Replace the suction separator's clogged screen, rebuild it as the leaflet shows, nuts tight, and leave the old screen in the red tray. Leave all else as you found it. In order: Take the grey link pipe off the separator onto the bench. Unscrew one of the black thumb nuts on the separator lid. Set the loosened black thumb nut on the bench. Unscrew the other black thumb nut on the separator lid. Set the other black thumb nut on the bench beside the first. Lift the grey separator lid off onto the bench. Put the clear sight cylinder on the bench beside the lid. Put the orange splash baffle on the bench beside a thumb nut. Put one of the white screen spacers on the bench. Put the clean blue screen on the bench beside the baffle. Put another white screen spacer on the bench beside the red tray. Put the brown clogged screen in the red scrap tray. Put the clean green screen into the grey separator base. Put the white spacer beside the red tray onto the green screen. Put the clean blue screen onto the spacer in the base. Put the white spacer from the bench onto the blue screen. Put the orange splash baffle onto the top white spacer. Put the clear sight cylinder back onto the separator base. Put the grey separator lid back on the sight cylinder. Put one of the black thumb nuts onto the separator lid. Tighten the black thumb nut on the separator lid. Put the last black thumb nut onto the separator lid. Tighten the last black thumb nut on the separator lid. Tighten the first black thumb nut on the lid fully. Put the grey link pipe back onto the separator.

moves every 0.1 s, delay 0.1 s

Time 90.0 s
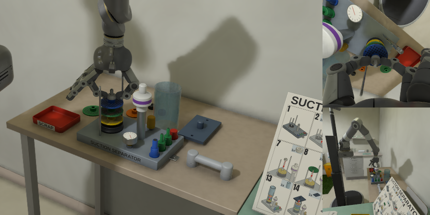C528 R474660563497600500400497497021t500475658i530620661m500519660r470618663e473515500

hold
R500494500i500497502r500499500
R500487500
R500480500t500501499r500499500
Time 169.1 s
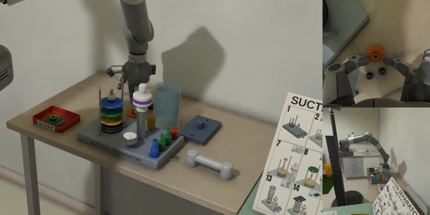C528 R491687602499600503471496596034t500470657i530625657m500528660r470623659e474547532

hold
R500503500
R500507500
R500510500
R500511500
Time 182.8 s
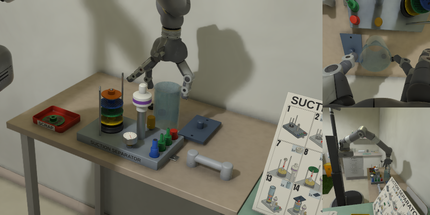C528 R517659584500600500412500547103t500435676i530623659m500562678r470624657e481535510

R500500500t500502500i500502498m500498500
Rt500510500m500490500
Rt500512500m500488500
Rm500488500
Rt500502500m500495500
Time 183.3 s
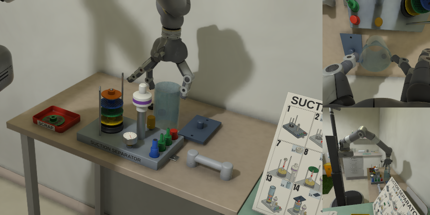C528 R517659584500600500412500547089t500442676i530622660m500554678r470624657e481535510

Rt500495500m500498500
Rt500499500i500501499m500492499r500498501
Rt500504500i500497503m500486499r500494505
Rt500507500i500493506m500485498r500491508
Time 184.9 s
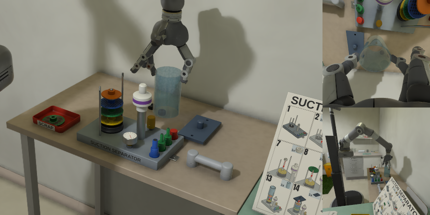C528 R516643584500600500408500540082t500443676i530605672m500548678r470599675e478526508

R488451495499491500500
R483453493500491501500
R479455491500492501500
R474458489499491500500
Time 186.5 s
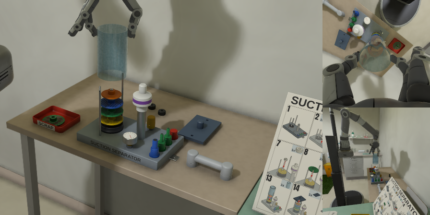C528 R474606563500600500400500497082t500443676i530606672m500548678r470596676e445487482

hold
hold
R500504501
R500510501
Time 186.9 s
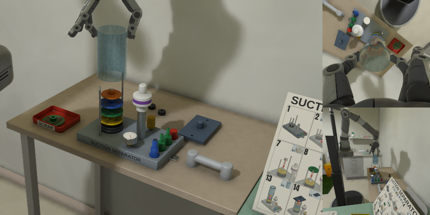C528 R473606563500600500400500497082t500443676i530606672m500548678r470596676e445487482

R500519500
R500526500
R500530500e519513507
R500532500e519514508
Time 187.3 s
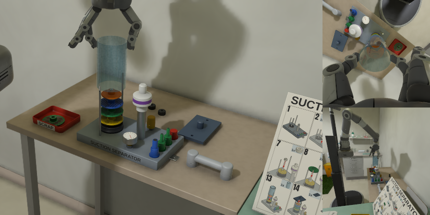C528 R473616563499600500400499497082t500443676i530606672m500548678r470596676e450490485

R500533499e517514509
R499532500e516514510
R499531500500500499500e516514511
R500531500e515515512
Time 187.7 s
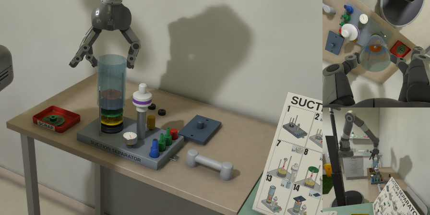C528 R473631563500600500400500497082t500443676i530606672m500548678r470596676e458497489

R500531500
R500530500
R500525500
R500519500
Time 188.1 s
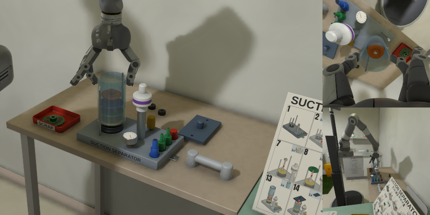C528 R473645563500600500400500497082t500443676i530606672m500548678r470596676e465504495

R499513499
R499509499
R499506499
R499506499
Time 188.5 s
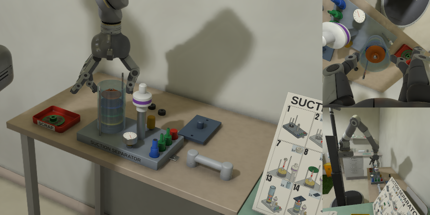C528 R473651563500600500400500497082t500443676i530606672m500548678r470596676e467508498

R499502500
R500500500t500508500m500488499r500499500
R500500500t500503500i500501500m500496500
Rt500499500m500501500r500501500
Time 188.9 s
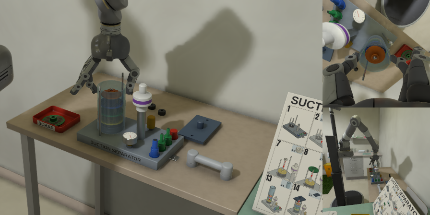C528 R473651563500600500400500497082t500443676i530606672m500548678r470595676e467508498

Rt500498500m500502500r500501500
Rt500497500i500500501m500503500
Rt500496500i500498502m500504500
Rt500491500i500509494m500512500r500514492
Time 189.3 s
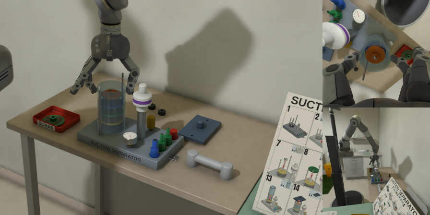C528 R473651563500600500400500497087t500440676i530607671m500551678r470596676e467508498

Rt500494500i500513490r500521487
Rt500498500i500511492r500520487
Rt500501500i500509493r500515489
Ri500508493m500501500r500510492
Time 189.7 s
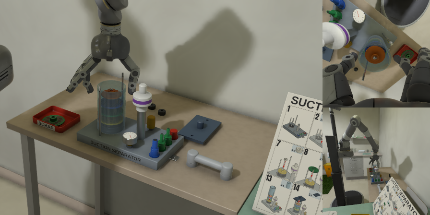C528 R473651563500600500400500497104t500435676i530617664m500561678r470616664e467508498

Rt500501500
Rr500504497
Ri500505496
Ri500503497r500501499
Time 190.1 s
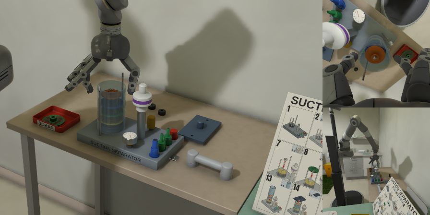C528 R473651563500600500400500497103t500436676i530620661m500562678r470624657e467508498

Ri500504496
hold
R500498500
R500493500
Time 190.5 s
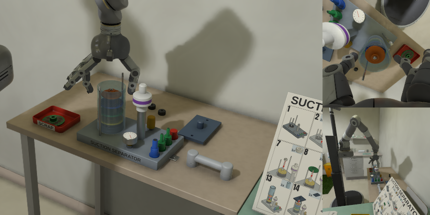C528 R473651563500600500400500497103t500436676i530624657m500562678r470624657e467508498

R500487500t500504500m500495500
R501478500500501500500t500512500m500488500
R506471501500502500500m500488500
R519473503500504500500t500509500m500488500
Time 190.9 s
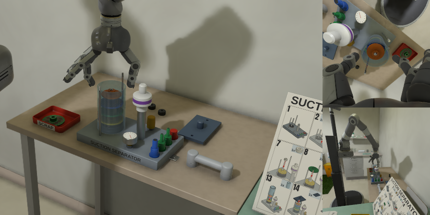C528 R474644563500600500400500498090t500442676i530625657m500555678r470625657e465504496

R533479505500506501500t500505500m500488500e504503491
R545487508500507501500t500504500m500488500e512512495
R552495508500508500500t500509500m500488500e516517501
R552501509500509500500t500511500m500488500e518521506
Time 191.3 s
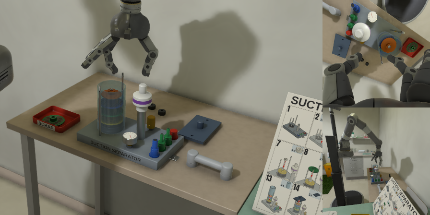C528 R490636566500600500400500507069t500449676i530625656m500541678r470625657e465504492

R552505509500508499500t500512500m500489500e518524509
R552511508500508499500t500512500m500495500e519527511
R551515508500508499500t500512500m500496500e519530514
R550519508500508499500t500501500i500500501m500497500e518533515
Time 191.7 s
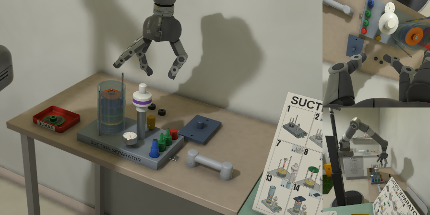C528 R513639571499600500402499520045t500462676i530625656m500530678r470625657e474515496

R548522508500508499500t500503499i500497503m500491498r500497503e518537517
R546527508500509499500t500502500i500499501m500499500r500501500
R542533507500509498500t500506499i500498501m500496499r500498501
R536539506500508498500t500503500i500502498m500503501r500501499
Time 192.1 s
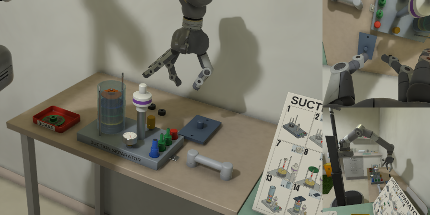C528 R533649575499600499406499533036t500466676i530622660m500525677r470624657e482532504

R530542506501507498500m500499500r500501499
R521541504501507499500t500504499i500502498m500494498r500501499
R513538502500506499500t500501500i500504496m500499500r500503497
R506530502500505498500t500502500i500505496m500504501r500504496
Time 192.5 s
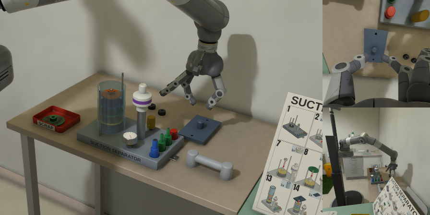C528 R545667577499600499410499543030t500469675i530620661m500522677r470621661e486552512

R502521501501503498500i500503497
R501512500501502499500i500505496m500504501
R500506500r500503497
R500503501
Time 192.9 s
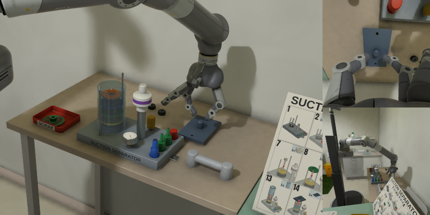C528 R546676577500600500412500547034t500470675i530623658m500527678r470621660e486560514

hold
Rr500503497
hold
R500500500r500503497
R499505500r500503497
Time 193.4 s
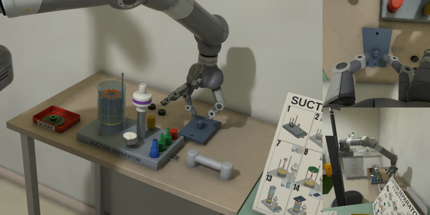C528 R546676578500600500412500547034t500470675i530625657m500527678r470619662e486560515

R499510500r500503497
R500514500r500503497
R500514500r500503497
R499513500
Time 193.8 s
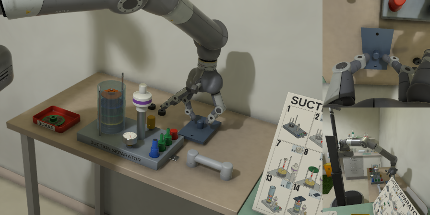C528 R546681577500600500412500547034t500470675i530625657m500527678r470616664e486563515

R500509500r500505496e501509499
R500505500r500506495
hold
Rr500505496
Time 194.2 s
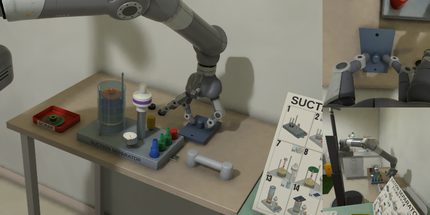C528 R546684578500600500412500547034t500470675i530625657m500527678r470618663e486567515

Rt500503500m500496500r500506494
Rt500511500m500488500
Rm500488500
Rt500510501m500495500
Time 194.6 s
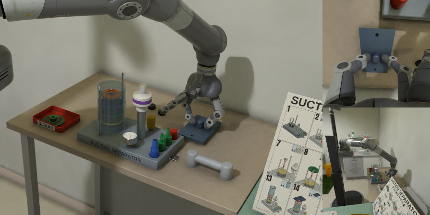C528 R546684578500600500412500547023t500475675i530625657m500521678r470623658e486567515

Rt500501500m500497499
Rt500504497i500496503m500489495r500498502
Rt500508496i500493506m500480492r500495504
Rt500511495i500493506m500479491r500492506
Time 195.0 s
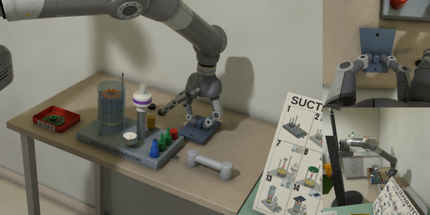C528 R546684578500600500412500547019t500477676i530622659m500519678r470623658e486567515

Rt500512496i500492506m500480492r500492506
Ri500492506r500492506
Ri500492506r500492505
Ri500492505r500492505
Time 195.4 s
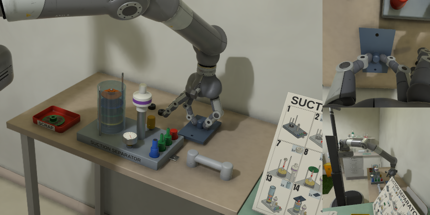C528 R546684578500600500412500547018t500478675i530613666m500518678r470614665e486567515

Ri500492505r500492505
R500498500i500492505
R500493500i500492505r500495503
R500486500r500494503
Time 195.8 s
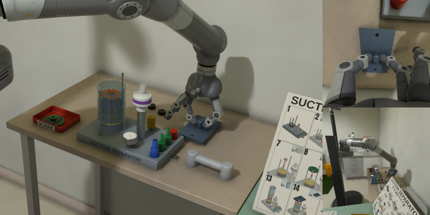C528 R546684578500600500412500547018t500478675i530604672m500518678r470605670e486567515

R499474500
R497464499i500499500r500495503
R494455499
R490451498r500497502
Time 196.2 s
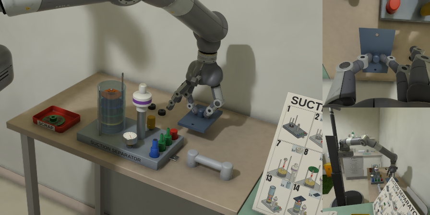C528 R545671577500600500412500547018t500478675i530599675m500518678r470600673e486558513

R486450498i500498501r500496503e494460487
R481452497e492460486
R476454496e489458486
R471456496e486458486
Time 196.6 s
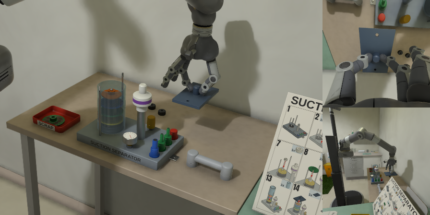C528 R539650576501600500412500547017t500478675i530597676m500518678r470596676e483539507

R466461495e484460485
R462465494
R459469494
R456473493
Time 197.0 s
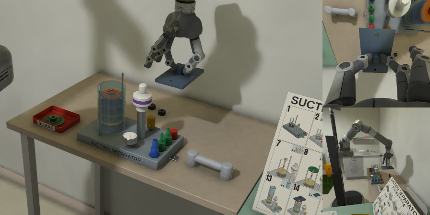C528 R523633573501600500412501547017t500478675i530597676m500518678r470595676e476520500

R453478493
R451483493
R450489493e478475490
R449493492e479478491
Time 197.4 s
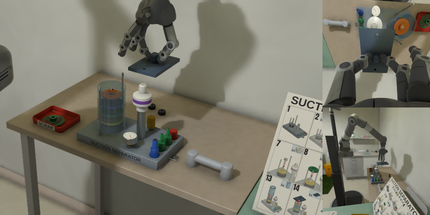C528 R503625569501600500412501547017t500478675i530597676m500518678r470595676e466505494

R450499492e480480494
R452505492e483484498
R459511494e489491501
R469514495
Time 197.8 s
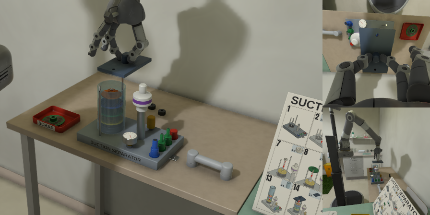C528 R481626565501600500412501547017t500478675i530597676m500518678r470595676e456496491

R481515497
R491514498
R496510499
R499505500
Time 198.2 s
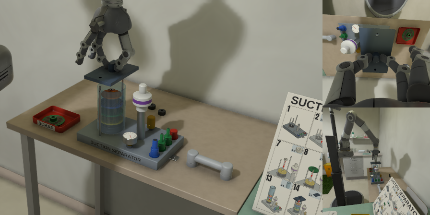C528 R474632563500600500412500547017t500478675i530597676m500518678r470595676e455495493

hold
R500500500
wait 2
R500503500
R500507500
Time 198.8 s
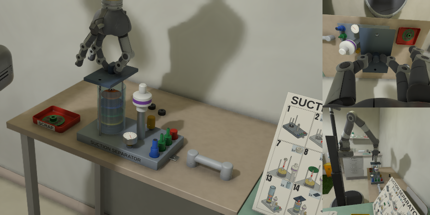C528 R474633563500600500412500547017t500478675i530597676m500518678r470595676e456496494

R500509500
R500509500
R499509500
R499508500
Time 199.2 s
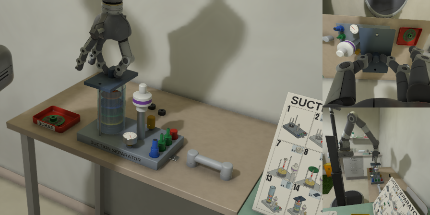C528 R474637563500600500412500547017t500478675i530597676m500518678r470595676e458498495

R500507500i500499500m500482493r500499500
R500505500
R500503500
Ri500499500
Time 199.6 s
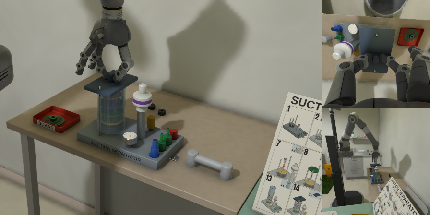C528 R474640563500600500412500547018t500478675i530596676m500518678r470594677e460499497

hold
hold
R500503500
R500507500
